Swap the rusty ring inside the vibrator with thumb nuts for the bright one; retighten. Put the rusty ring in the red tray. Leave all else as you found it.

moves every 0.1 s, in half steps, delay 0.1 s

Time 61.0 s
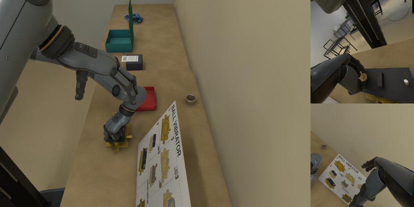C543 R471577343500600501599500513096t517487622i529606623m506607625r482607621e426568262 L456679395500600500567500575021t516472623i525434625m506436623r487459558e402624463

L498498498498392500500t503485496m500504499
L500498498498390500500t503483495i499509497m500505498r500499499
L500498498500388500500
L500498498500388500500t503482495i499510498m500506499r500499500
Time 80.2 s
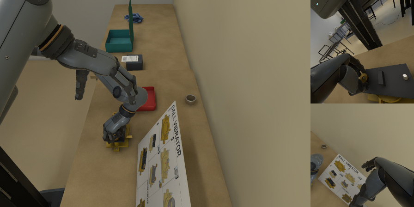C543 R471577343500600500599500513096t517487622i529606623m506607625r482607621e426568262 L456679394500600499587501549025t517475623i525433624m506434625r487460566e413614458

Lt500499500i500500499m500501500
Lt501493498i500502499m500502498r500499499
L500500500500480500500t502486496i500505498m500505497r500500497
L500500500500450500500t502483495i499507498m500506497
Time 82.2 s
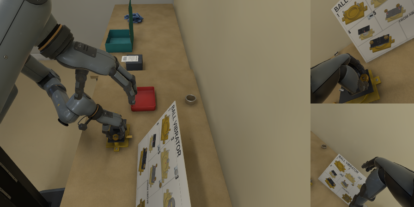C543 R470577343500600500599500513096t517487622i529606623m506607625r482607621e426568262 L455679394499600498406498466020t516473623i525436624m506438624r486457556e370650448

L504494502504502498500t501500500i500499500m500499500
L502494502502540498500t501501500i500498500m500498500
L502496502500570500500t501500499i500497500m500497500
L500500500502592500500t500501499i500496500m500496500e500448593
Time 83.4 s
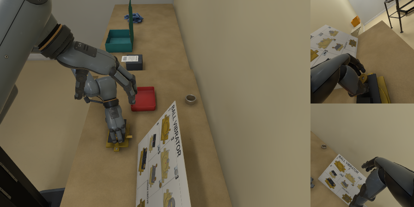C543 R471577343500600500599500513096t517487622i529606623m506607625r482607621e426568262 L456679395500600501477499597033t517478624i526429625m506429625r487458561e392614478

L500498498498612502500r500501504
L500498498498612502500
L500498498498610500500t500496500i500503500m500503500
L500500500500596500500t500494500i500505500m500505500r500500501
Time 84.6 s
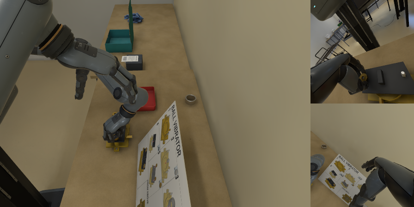C543 R471577343500600501599500513096t517487622i529606623m506607625r482607621e426568262 L456679395500600500581500558020t517472623i525435624m506436624r487459564e413613460

L498498498500414500500e448504558
L498498498500398500500r500500497
L498498498500392500500
L500498498500390500500
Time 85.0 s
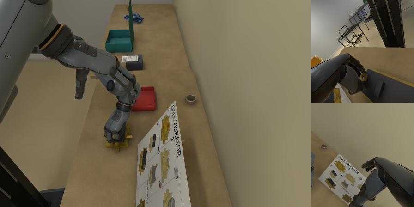C543 R471577343500600500599500513096t517487622i529606623m506607625r482607621e426568262 L456679395499600501522499598019t516472623i525436624m506437624r487459560e399614473

L500498498500394500500t503482495r500499497e422514543
L500498500498398498500e418540523
L502496500498398498500
L502496500500396498500e423578478
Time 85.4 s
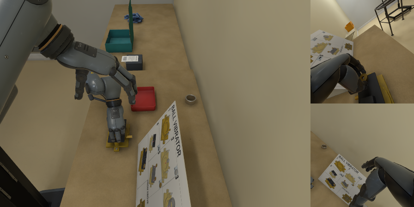C543 R471577343500600501599500513096t517487622i529606623m506607625r482607621e426568262 L456679395499600500455499589019t516471623i525435625m506436624r487458558e383621479

L502496500500404498500r500499499
L502498500500416498500
L504498502502444498500
L504496502
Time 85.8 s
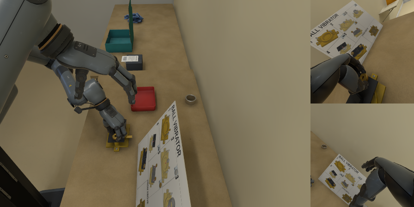C543 R470577343500600500599500513096t517487622i529606623m506607625r482607621e426568262 L455678394499600498410500543019t517472623i525435625m506437624r486458557e372635470

L504494500
L502492500
hold
hold
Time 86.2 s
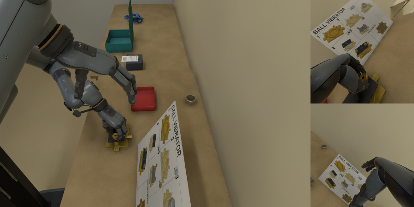C543 R470577343500600500599500513096t517487622i529606623m506607625r482607621e426568262 L455677395500600499408500539019t517472623i525435625m506437624r486457556e372636470

L502484500502512500500
L502470498500526500500
L502466486500536500500
L503468468500544500500
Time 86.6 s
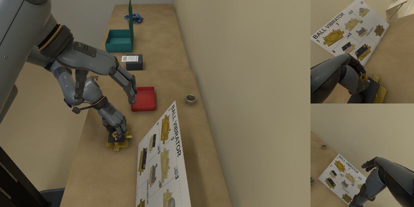C543 R471577343500600500599500513096t517487622i529606623m506607625r482607621e426568262 L456672393500600499416500554019t517472623i525435625m506437624r486457556e376631473

L502480443502548500500
L504494423500550500500
L503508419500546500500
L502520429500540500500
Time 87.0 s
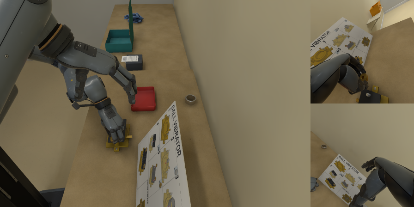C543 R470577343500600500599500513096t517487622i529606623m506607625r482607621e426568262 L457670380500600500437500578019t517471623i525435625m506437624r486457556e389629469

L501534450498530500500
L501544470498518500500
L498546486
L499542494500502498500
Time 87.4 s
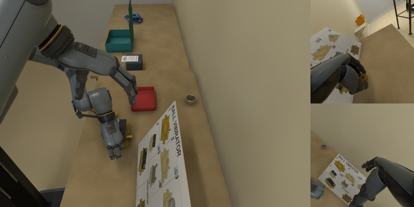C543 R471577343500600500599500513096t517487622i529606623m506607625r482607621e426568262 L457678371499600500453500588019t517471623i525435625m506437624r486457556e394630464

L500542498
L500542500
L500538500
L500532500
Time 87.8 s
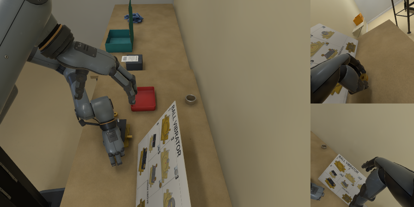C543 R471577343500600500599500513096t517487622i529606623m506607625r482607621e426568262 L457687370500600500454500589019t517471623i525435625m506437624r486457556e392633462

L500518500
hold
hold
hold
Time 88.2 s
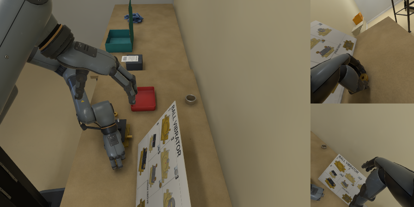C543 R471577343500600500599500513096t517487622i529606623m506607625r482607621e426568262 L457691370500600500454500589019t517471623i525435625m506437624r486457556e392634461

L500502500
L500506500
L498508500
L500500500
L500498500
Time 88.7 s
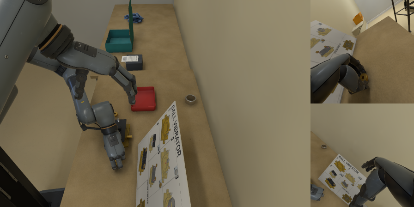C543 R470577343500600500599500513096t517487622i529606623m506607625r482607621e426568262 L457691370500600500454500589019t517471623i525435625m506437624r486457556e392634461

L500500500
hold
hold
hold
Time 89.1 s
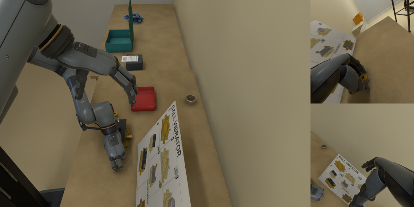C543 R471577343500600500599500513096t517487622i529606623m506607625r482607621e426568262 L457691370500600500454500589019t517471623i525435625m506437624r486457556e392634461

Lt502485496i499508498m500505498
Lt501494499i500503499m500502499
L498500500t500501500i500499500m500499500
Lt500501500i500499500m500499500
Lt500502500i500498500m500498500
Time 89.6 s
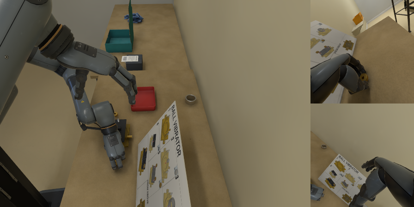C543 R471577343500600500599500513096t517487622i529606623m506607625r482607621e426568262 L457691370500600500454500589023t517473624i525434625m506435624r486457556e392634461

L500496500t500502500i500498500m500498500
L500480500500504500500t500504500i500496500m500495500
L500462502500508500500t500502500i500498500m500497500r500501503
L500446502500510500500t500503500i500497500m500496500r500501505
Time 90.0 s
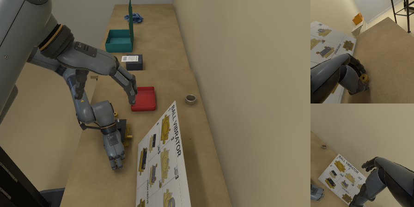C543 R471577343500600500599500513096t517487622i529606623m506607625r482607621e426568262 L457687371500600500456500590029t517476624i526430625m506431624r487458557e393632462

L500436504500510500500r500501505
L498434516500514500500t500501500r500501506
L497436530500518500500r500501505
L496454557500522502500r500501504
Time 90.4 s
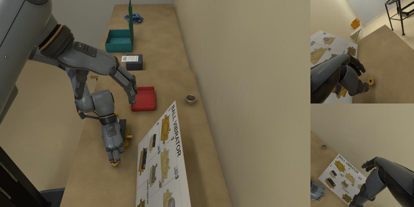C543 R471577343500600501599500513096t517487622i529606623m506607625r482607621e426568262 L457675373501600500464501593032t517477624i526429625m506429624r487459563e396624468

L496474579500524502500
L496490591500522500500r500500501
L494498593500522500500r500500501
L494502593500522502500
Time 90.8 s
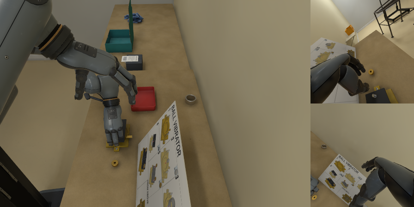C543 R471577343500600501599500513096t517487622i529606623m506607625r482607621e426568262 L456669390501600499480501598032t517478624i526429625m506429624r487460566e391615479

L495504585500520502500
L497504565500516502500
L499502544502510502500
L501500524
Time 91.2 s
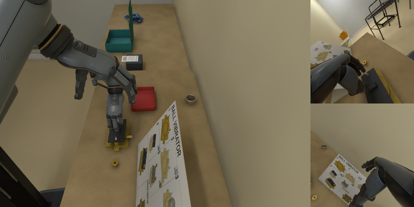C543 R471577343500600500599500513096t517487622i529606623m506607625r482607621e426568262 L455669407500600499494501600032t517478624i526429625m506429624r487460567e386610483

hold
hold
hold
hold
hold
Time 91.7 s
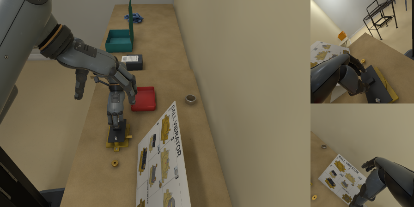C543 R471577343500600500599500513096t517487622i529606623m506607625r482607621e426568262 L455669408500600500494500600032t517478624i526429625m506429624r487460567e386609484

L500502500
hold
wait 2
L502512500500502500500t500499500i500501500m500501500
L502526502
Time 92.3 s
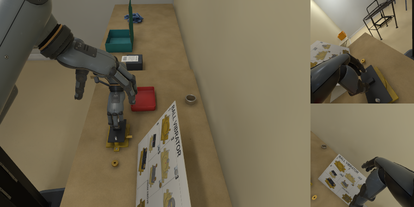C543 R470577343500600500599500513096t517487622i529606623m506607625r482607621e426568262 L455670408500600500494500600032t517478624i526429625m506429624r487460567e386610483

L500534502
L500536500t500497500i500503500m500502500
L502532500t500495500i499506500m500504500
L500524500t500495500m500504500
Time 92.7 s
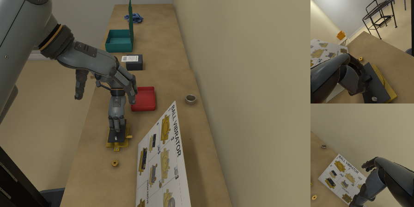C543 R471577343500600500599500513096t517487622i529606623m506607625r482607621e426568262 L455677408500600500495500600028t517476624i526431625m506431624r487460567e386613482

L500512500t500495500i499506500m500504500
L500504500t500496500i499506500m500504500
L500500500t500496500i499506500m500504500
Lt500496500i499506500m500504500
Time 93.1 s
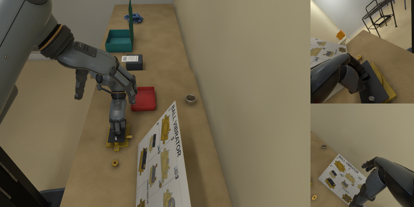C543 R471577343500600500599500513096t517487622i529606623m506607625r482607621e426568262 L455680408500600500495500600015t517469624i525439625m506437624r487460567e386614481

Lt500495500i500501499m500505500
Lt500499500i500500499
Lt500497499i500504499m500500499
Lt501492497i499508498m500502498r500500498
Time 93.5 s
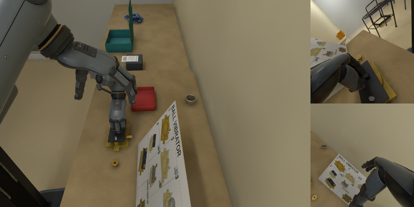C543 R471577343500600500599500513096t517487622i529606623m506607625r482607621e426568262 L455680408500600500495500600012t517468624i525439625m506440625r487460567e386614481

L500498500t501486495i499511497m500505497r500500497
L500484500t502484495i499511497m500506498
L500466502r500500497
L502456502r500500497
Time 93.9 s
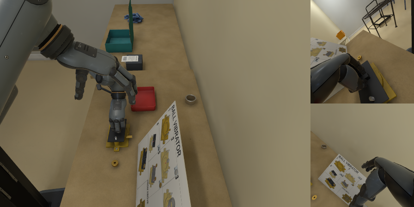C543 R471577343500600500599500513096t517487622i529606623m506607625r482607621e426568262 L455676408500600500495500600009t517466623i525441625m506440624r487460564e386613482

L507454505i499511496
L530462519r500500497
L556472532
L577484540
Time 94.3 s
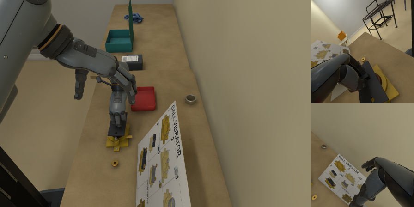C543 R470577343500600500599500513096t517487622i529606623m506607625r482607621e426568262 L462668412500600500495500600009t516466623i525441625m506440624r487460560e389610482

L587498545r500499497
L585512545500502500500
L573522540
L551534529
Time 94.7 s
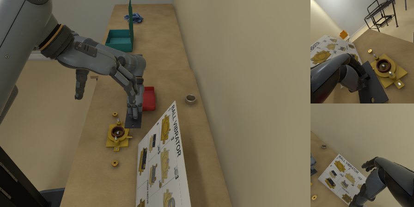C543 R471577343500600500599500513096t517487622i529606623m506607625r482607621e426568262 L480670422500600499496501600009t516466623i525441625m506440624r487459557e400611474

L530546517r500498499
L515548506
L504546502e509510487
L500544500
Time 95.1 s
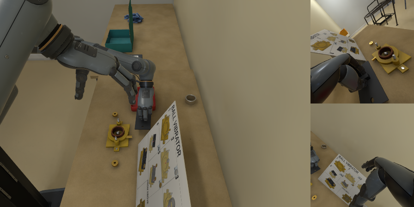C543 R471577343500600500599500513096t517487622i529606623m506607625r482607621e426568262 L485679424500600499496501600009t516466623i525441625m506440624r486457556e404614469

L500542500
L498540498
L498534498500500500500
L500520500
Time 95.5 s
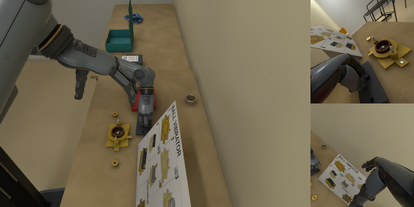C543 R471577343500600500599500513096t517487622i529606623m506607625r482607621e426568262 L484689424500600500496500600009t516466623i525442625m506440624r486457556e404617467

hold
hold
hold
L502500500
hold
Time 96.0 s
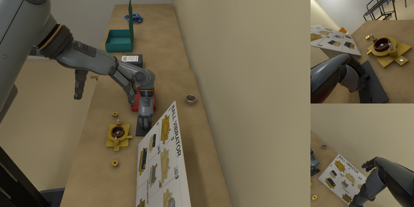C543 R470577343500600500599500513096t517487622i529606623m506607625r482607621e426568262 L485689424500600500496500600009t516466623i524442625m506440624r486457556e404617466

hold
hold
L500500500
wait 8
L498502500t502492498i500505499m500503499
L498504500t500499500i500501500m500501500
Lt500501500i500499500m500499500
Lt500501500i500499500m500498500
Lt500502500i500498500m500497500
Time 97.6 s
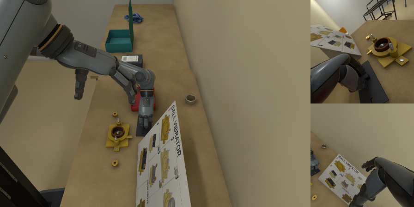C543 R470577343500600500599500513096t517487622i529606623m506607625r482607621e426568262 L485689424500600500496500600012t516468624i525440625m506439624r486457556e404617466

L500498502t500502500i500497500m500497500
L500484502t501508499i501489499m500492500r500501503
L500464500t501502500i500495499m500499500r500501505
L498450498500498500500t501506500i501493499m500495500r500501505
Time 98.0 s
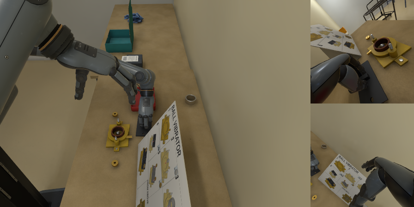C543 R471577343500600500599500513096t517487622i529606623m506607625r482607621e426568262 L485686424500600500496500600024t517473623i525433625m506433624r487458559e404616468

L496446498500494500500t500508500i501492500m500491500r500501505
L487446495500480500500t500514500i501487500m500485500r500501505
L477450490500464500500t500517500i502484500m500482500r500501504
L462466482500446500500t500519500i502483500m500482500r500501503
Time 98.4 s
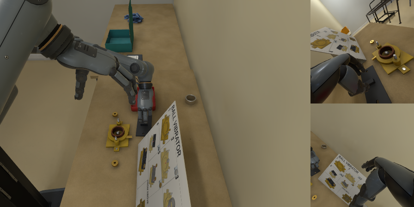C543 R471577343500600501599500513096t517487622i529606623m506607625r482607621e426568262 L483675423500600500485500599043t517483624i526423625m506423624r487459564e398613475

L451486475500430502500t500514500i501486500m500487500
L446496470500424502500
L446498468498422500500
L446500468498422498500
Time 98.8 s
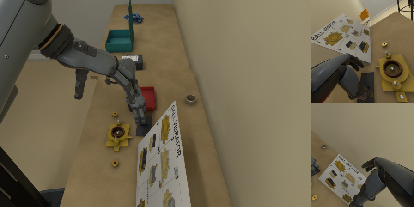C543 R470577343500600500599500513096t517487622i529606623m506607625r482607621e426568262 L471672417499600501432499573076t517499624i528407625m506407624r487460566e382612484

L446498470498422498500
L451498471498422500500
L453500475500424500500
L464500482500440500500
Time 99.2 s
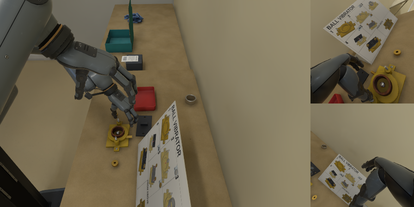C543 R470577343500600500599500513096t517487622i529606623m506607625r482607621e426568262 L460672411500600499405500531076t517499624i528407625m506407624r487460566e370626479

L474502487500458500500
L487502493502478502500
hold
hold
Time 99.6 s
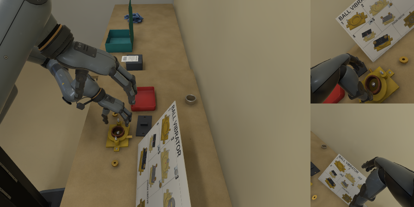C543 R470577343500600500599500513096t517487622i529606623m506607625r482607621e426568262 L455672408500600499400500505076t517499624i528407625m506407624r487460566e368632475

hold
L494518499
L492536497500498500500t500499500i500501500m500501500
L494544497
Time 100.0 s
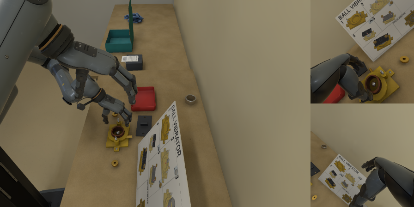C543 R470577343500600500599500513096t517487622i529606623m506607625r482607621e426568262 L455676408500600500400500504076t517499624i528407625m506407624r487460566e367633474

L498546498t500498500i500503500m500503500
L500544500t500492500i499508500m500508500
L500536500t500488500i499512500m500512500
L500520500t500488500i499512500m500512500
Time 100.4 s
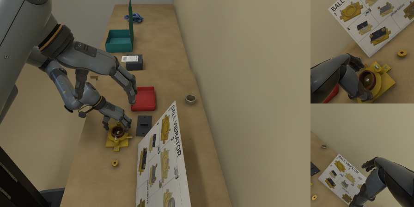C543 R471577343500600500599500513096t517487622i529606623m506607625r482607621e426568262 L454685408500600500400500504062t517493624i527415625m506415624r487460566e365635472

Lt500489500i499511500m500511500
Lt500501500i500501500m500499500
L498500500t501493500i500502500m500501500r500500499
Lt501485499i500505500m500504499r500500497
